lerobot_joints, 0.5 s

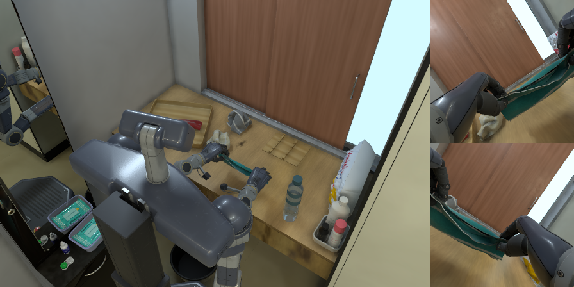R joints -58 -1 32 94 -54 -22 59, 548 -44 933, 67 13 -73, 73 5 68, 0, tips 14 39 126, 19 56 127, 4 54 126, -13 48 122, -28 49 109. L joints -9 -4 9 97 42 -17 -38, 552 144 934, 65 -19 -74, -73 10 -67, 0, tips 16 -42 123, 21 -57 125, 4 -56 125, -13 -52 121, -28 -54 109. Torso joints 653. Base. Camera -410 -548 2235, 55 43 -72, 60 -80 -1
{"right_j1.pos": -58.0, "right_j2.pos": -1.1, "right_j3.pos": 32.1, "right_j4.pos": 93.6, "right_j5.pos": -53.6, "right_j6.pos": -21.8, "right_j7.pos": 59.1, "right_grip.pos": 0, "right_thumb_x.pos": 14.5, "right_thumb_y.pos": 39.2, "right_thumb_z.pos": 125.6, "right_index_x.pos": 18.5, "right_index_y.pos": 55.6, "right_index_z.pos": 126.8, "right_middle_x.pos": 3.7, "right_middle_y.pos": 53.5, "right_middle_z.pos": 126.3, "right_ring_x.pos": -12.8, "right_ring_y.pos": 47.5, "right_ring_z.pos": 122.1, "right_little_x.pos": -27.7, "right_little_y.pos": 48.9, "right_little_z.pos": 108.8, "left_j1.pos": -9.4, "left_j2.pos": -4.4, "left_j3.pos": 8.6, "left_j4.pos": 97.0, "left_j5.pos": 42.3, "left_j6.pos": -17.5, "left_j7.pos": -38.0, "left_grip.pos": 0, "left_thumb_x.pos": 15.6, "left_thumb_y.pos": -42.2, "left_thumb_z.pos": 122.5, "left_index_x.pos": 20.7, "left_index_y.pos": -57.0, "left_index_z.pos": 125.0, "left_middle_x.pos": 3.7, "left_middle_y.pos": -56.0, "left_middle_z.pos": 124.9, "left_ring_x.pos": -12.7, "left_ring_y.pos": -52.1, "left_ring_z.pos": 121.3, "left_little_x.pos": -27.7, "left_little_y.pos": -54.1, "left_little_z.pos": 109.3, "t1.pos": 652.8, "forward.pos": 0.0, "left.pos": 0.0, "turn_left.pos": 0.0}

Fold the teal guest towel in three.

{"right_j1.pos": -45.4, "right_j2.pos": 18.1, "right_j3.pos": 30.6, "right_j4.pos": 81.9, "right_j5.pos": -31.5, "right_j6.pos": -20.5, "right_j7.pos": 26.2, "right_grip.pos": 0, "right_thumb_x.pos": 18.4, "right_thumb_y.pos": 69.7, "right_thumb_z.pos": 112.0, "right_index_x.pos": 19.4, "right_index_y.pos": 36.8, "right_index_z.pos": 119.6, "right_middle_x.pos": 4.9, "right_middle_y.pos": 44.0, "right_middle_z.pos": 121.7, "right_ring_x.pos": -12.6, "right_ring_y.pos": 47.0, "right_ring_z.pos": 121.8, "right_little_x.pos": -27.5, "right_little_y.pos": 48.8, "right_little_z.pos": 108.8, "left_j1.pos": -5.8, "left_j2.pos": 14.7, "left_j3.pos": 10.6, "left_j4.pos": 84.1, "left_j5.pos": 40.1, "left_j6.pos": -27.0, "left_j7.pos": -38.6, "left_grip.pos": 0, "left_thumb_x.pos": 16.8, "left_thumb_y.pos": -54.3, "left_thumb_z.pos": 117.6, "left_index_x.pos": 20.1, "left_index_y.pos": -46.9, "left_index_z.pos": 122.1, "left_middle_x.pos": 3.8, "left_middle_y.pos": -51.9, "left_middle_z.pos": 122.9, "left_ring_x.pos": -12.7, "left_ring_y.pos": -51.9, "left_ring_z.pos": 121.2, "left_little_x.pos": -27.7, "left_little_y.pos": -53.1, "left_little_z.pos": 109.3, "t1.pos": 652.8, "forward.pos": -0.1, "left.pos": 0.2, "turn_left.pos": 0.0}
